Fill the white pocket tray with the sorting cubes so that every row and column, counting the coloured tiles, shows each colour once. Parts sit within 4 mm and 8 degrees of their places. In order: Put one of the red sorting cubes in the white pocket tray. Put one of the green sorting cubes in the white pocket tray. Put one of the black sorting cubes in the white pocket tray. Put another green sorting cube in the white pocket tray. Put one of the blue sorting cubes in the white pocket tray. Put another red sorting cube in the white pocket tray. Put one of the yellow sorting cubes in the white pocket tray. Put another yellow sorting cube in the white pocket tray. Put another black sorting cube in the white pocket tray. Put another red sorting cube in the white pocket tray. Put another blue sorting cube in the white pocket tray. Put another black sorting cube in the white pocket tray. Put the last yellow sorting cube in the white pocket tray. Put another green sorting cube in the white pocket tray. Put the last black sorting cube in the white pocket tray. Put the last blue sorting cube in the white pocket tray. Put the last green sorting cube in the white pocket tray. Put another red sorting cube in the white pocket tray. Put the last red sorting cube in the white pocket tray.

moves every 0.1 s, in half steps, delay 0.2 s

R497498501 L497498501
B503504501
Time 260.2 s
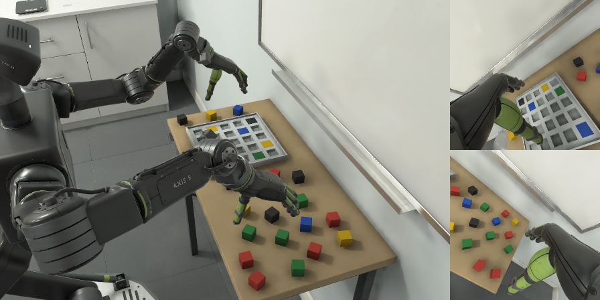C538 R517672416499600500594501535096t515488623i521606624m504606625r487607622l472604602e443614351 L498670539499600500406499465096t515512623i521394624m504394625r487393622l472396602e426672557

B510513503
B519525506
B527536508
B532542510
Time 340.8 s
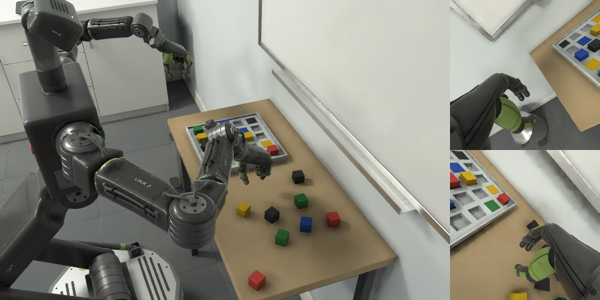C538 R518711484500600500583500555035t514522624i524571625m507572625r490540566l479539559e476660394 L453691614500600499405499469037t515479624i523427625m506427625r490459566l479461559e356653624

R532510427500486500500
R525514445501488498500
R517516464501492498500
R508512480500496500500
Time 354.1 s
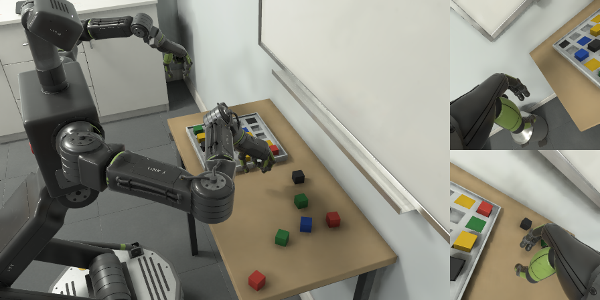C538 R519711493500600502600500505035t515522624i524571625m507571625r490540562l479539558e488661413 L453691614500600499405499469037t515479624i523427625m506427625r490459566l479461559e356652624

R525500391497528501500r500500502e461490432
R525500391498528499500r500500502
R527500392498526499500
R528502395497526501500
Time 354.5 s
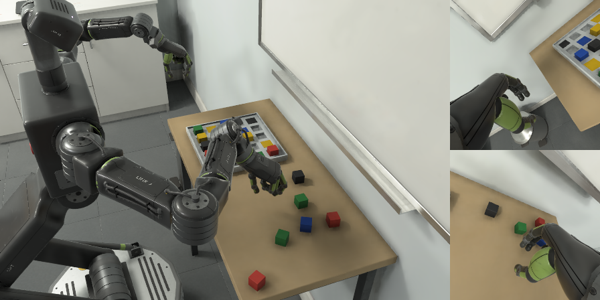C538 R525711470500600502599501484035t515521625i524571625m507571625r490540565l479539559e480659398 L453691614500600499405499469037t515479624i523427625m506427625r490459566l479461559e356653624

R524506404497528501500
R520510415498526499500
R516514435498520499500
R511516457500514500500
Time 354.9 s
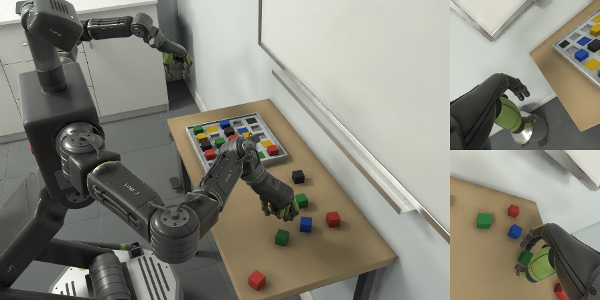C538 R531713449500600501594501465035t515521625i524571625m507571625r490540565l479539559e471659389 L453691614500600499405500469037t515479624i523427625m506427625r490459566l479461559e356653624

R506510479500508500500
R501502492
hold
hold
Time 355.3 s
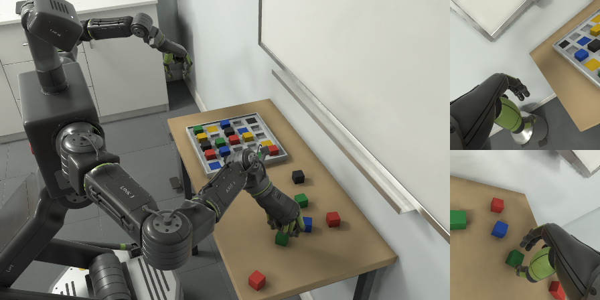C538 R533715443499600501591501459035t515521625i524571625m507571625r490540565l479539559e470659387 L453691614500600499405499469037t515479624i523427625m506427625r490459566l479461559e356653624

R497504503498500499500t500497500i500504501m499504501
R497512503
R497524501498500499500i500503500
R500528500
R500518500
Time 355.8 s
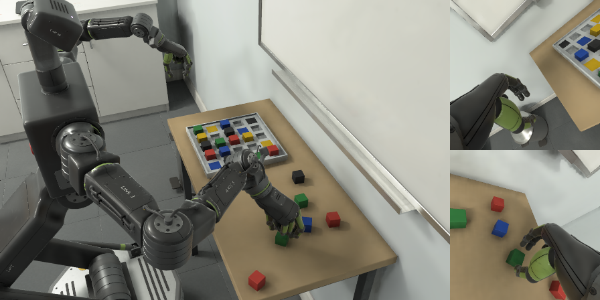C538 R532717443500600500591500459041t514519625i524575626m506575626r490540565l479539559e470660388 L453691614500600499405500469037t515479624i523427625m506427625r490459566l479461559e356653624

hold
hold
hold
R498500499t501507500i500488500m500488500
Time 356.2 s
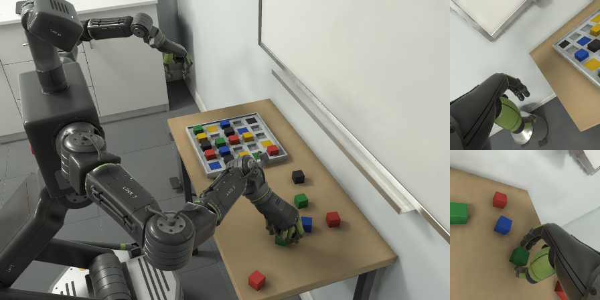C538 R532721443500600499591500459042t514519625i524575625m506575626r490540565l479539559e470661388 L453691614500600499405500469037t515479624i523427625m506427625r490459566l479461559e356653624

hold
Ri500495500m500494499
Rt500501500i500499500m500498499
Rt500509498i499496499m500496498
Rt501517496i499491498m500491497r500500497l500500498
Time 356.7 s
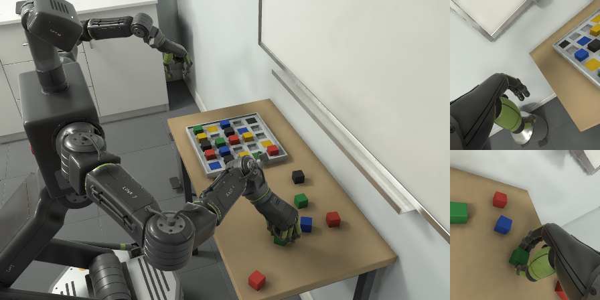C538 R532721443500600499591500459028t515523625i524566626m506566626r490540565l479539559e470661388 L453691614500600499405500469037t515479624i523427625m506427625r490459566l479461559e356653624

Rt502523493i499489497m500489496l501500497
R500496500t502521494r500500497
R498478506t502522494i498489497m499488496r500500497l501501497
R496460516500498500500r500500497e507486505
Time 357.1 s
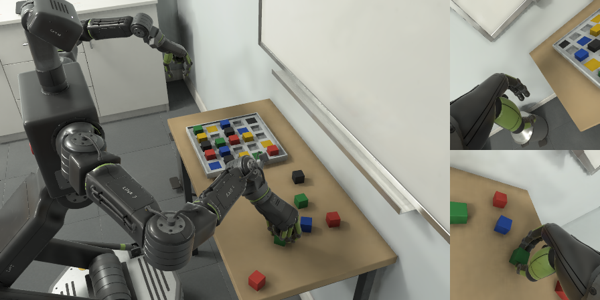C538 R532721443500600499591500459025t515525624i524565625m506565625r490540563l479539557e470661388 L453691614500600499405499469037t515479624i523427625m506427625r490459566l479461559e356653624

R489450537500492500500r500500497l500500498e514482512
R484448556500486500500m500489496r500500497l500500498
R478458575500482500500
R474470589500480500500t501520494i499490497m500490496r500501498l500501498
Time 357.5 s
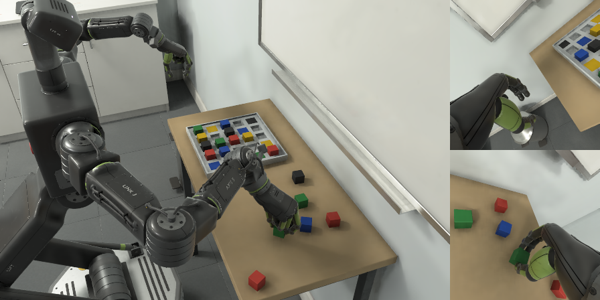C538 R531713449500600499593500462025t515525625i523565625m506565626r491540560l479539554e473658390 L453690613500600499405500469037t515479624i523427625m506427625r490459566l479461559e356652624

R473484597499478502500m500491496
R474492600500478500500t501519494r499501499
R473496599502480501500t501519495r499501499l500501499e543502565
R473498599502480501500e540498566
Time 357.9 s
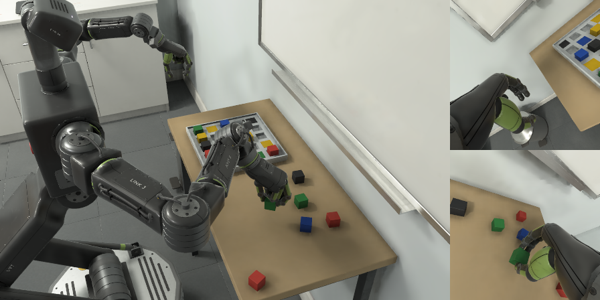C538 R526707468500600499597500477025t515525624i524565625m506565625r491541557l479540552e482659401 L453691614500600499405499469037t515479624i523427625m506427625r490459566l479461559e356653624

R473498597500478500500t502521494m499490496r500501499
R471500596500478500500
R471498596502480501500
R473498597502480501500r500502499l500501499e525502582
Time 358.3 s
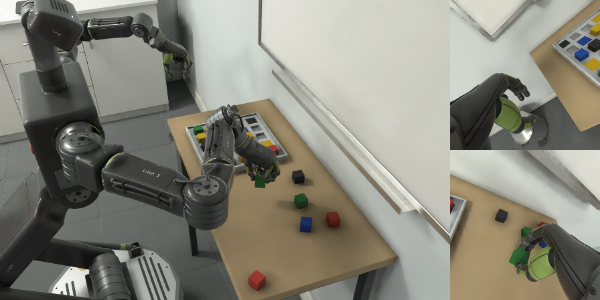C538 R520707490500600499600500493025t515525624i524565625m506565625r490541556l478541552e490660417 L453691614500600499405499469037t515479624i523427625m506427625r490459566l479461559e356653624

R473498597500478500500e521496580
R473498597501478498500
R471500596502478501500
R472500595502478501500
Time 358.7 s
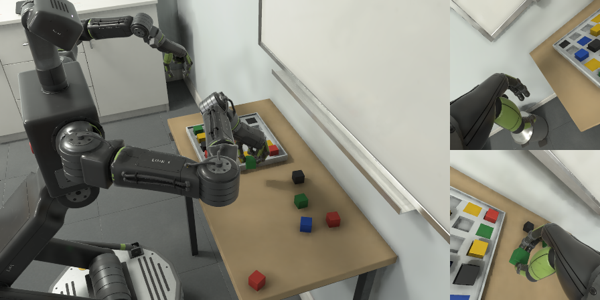C538 R514708512499600499600501509025t515525624i524565625m506565625r490543555l478542551e495660435 L453691614500600499405499469037t515479624i523427625m506427625r490459566l479461559e356653624

R476506585503480499500e502500574
R479510573503480499500
R484514556500484500500
R489516537500488500500
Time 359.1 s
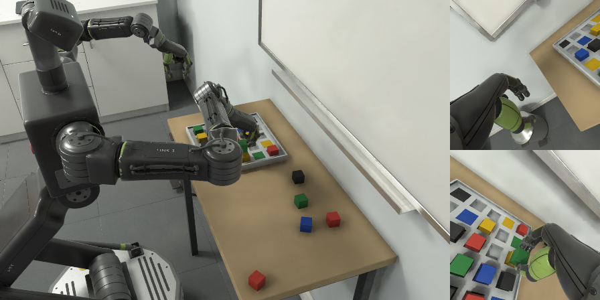C538 R508709532499600500597501524025t515525624i524565625m506565625r490543555l478542551e495660450 L453691614500600499405499468037t515479624i523427625m506427625r490459566l479461559e356653624

R493510517
hold
hold
hold
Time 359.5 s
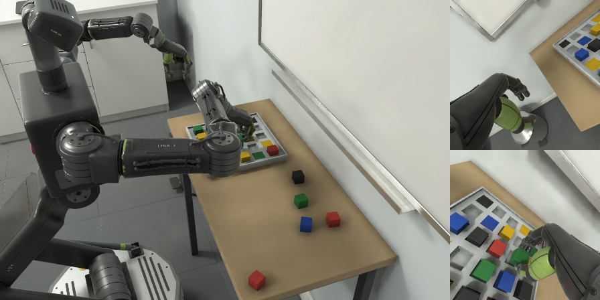C538 R506712539499600499595501531025t515525624i524565625m506565625r490543555l478542551e495662454 L453691614500600499405499469037t515479624i523427625m506427625r490459566l479461559e356653624

hold
hold
R503504497503500499500
R507510499
R505518498503500499500
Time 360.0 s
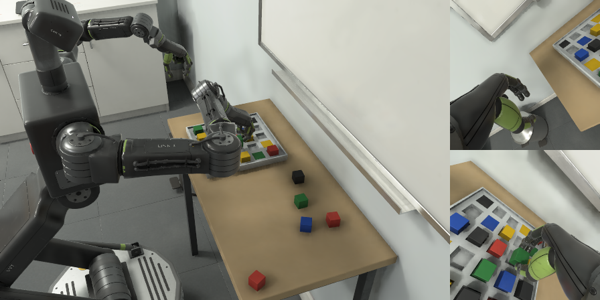C538 R506712539500600500595500531025t515525624i524565625m506565625r490543555l478542551e495662454 L453691614500600499405499469037t515479624i523427625m506427625r490459566l479461559e356653624

R503524499
R501528498
R499524497
R499512497
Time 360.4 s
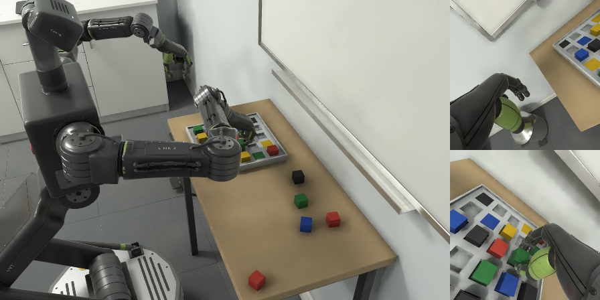C538 R507717539500600501595500531025t515525624i524565625m506565625r490543555l478542551e494666453 L453691614500600499405499469037t515479624i523427625m506427625r490459566l479461559e356653624

R499502497
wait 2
R499500497t501511498i499495499m500495499
Rt500501500i500499500m500499500
Rt500498500i500502500m500502500
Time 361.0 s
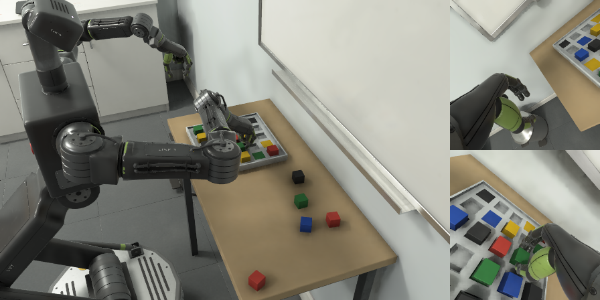C538 R507719539500600501595500531025t515525624i523565625m506565625r490543555l478542551e494667453 L453691614500600499405499469037t515479624i523427625m506427625r490459566l479461559e356653624

R501496498t500496500i500504500m500504500
R502478496t500496500i500505500m500505500
R508460490
R528458473t500500499i500503500m500503500r500498504l500498504e505470472
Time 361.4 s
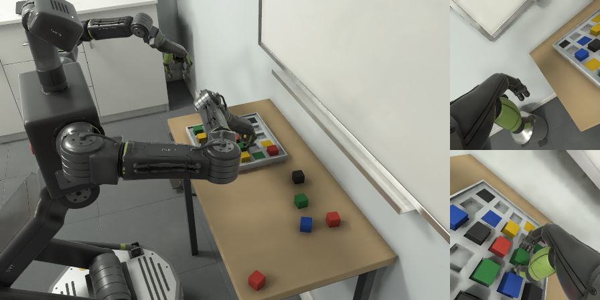C538 R507718539500600501595500531033t515521625i523569626m506569626r490543555l478542551e494666453 L453691614500600499405499469037t515479624i523427625m506427625r490459566l479461559e356653624

R550464456500502500500t500502500l500499503
R570478440500504500500r500498507l501498506
R577492434500506500500r500500504l500500503
R578498430500506500500r500500502l500500503
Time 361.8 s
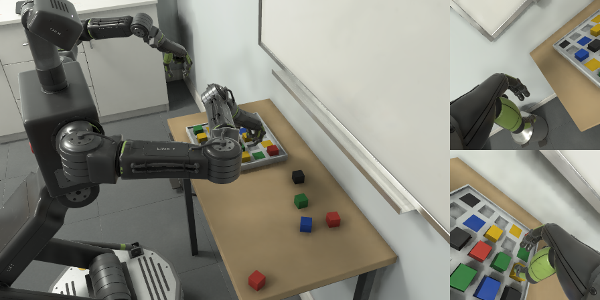C538 R518711531500600501595500530036t515521624i524572626m506572626r490541560l478540554e495661445 L453691614500600499405500469037t515479624i523427625m506427625r490459566l479461559e356652624

R579498433500506500500r500500502l500500502
R579500433500504500500e495492455
R577502432500504500500r500500502
R571504438500506500500r500500502l501500501
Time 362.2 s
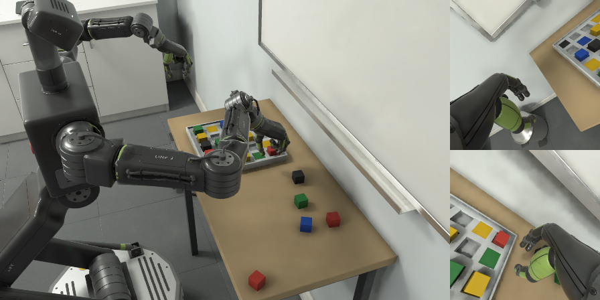C538 R535711517500600501597500526035t515522625i523572626m506572626r490541564l478540558e494661434 L453691614500600499405499469037t515479624i523427625m506427625r490459566l479461559e356653624

R561510445500506500500
R547514459r500499501l500499501
R534516471499502497500r500499501l500499501
R515510485499502497500
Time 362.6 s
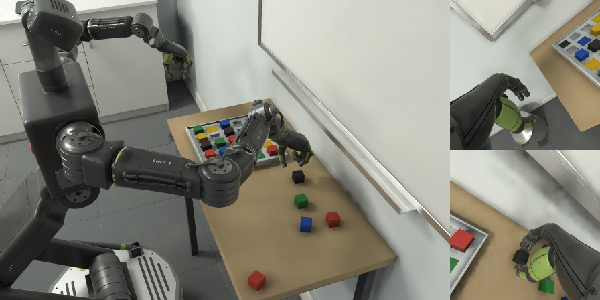C538 R549714505499600500597501523035t515522625i523572626m506572626r490541565l479540559e493662428 L453691614500600499405499469037t515479624i523427625m506427625r490459566l479461559e356653624

hold
R498498499
hold
Rt500497500i500503500m500503500
R497506501
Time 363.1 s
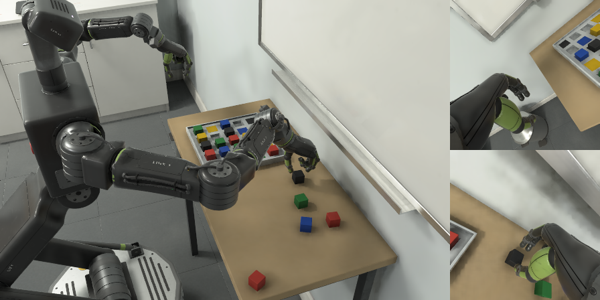C538 R551715504500600500598500522035t515522625i523572626m506572626r490540566l479539560e493663428 L453691614500600499405499469037t515479624i523427625m506427625r490459566l479461559e356653624

R497514501499502502500
R498522499
R500526500
R501518498
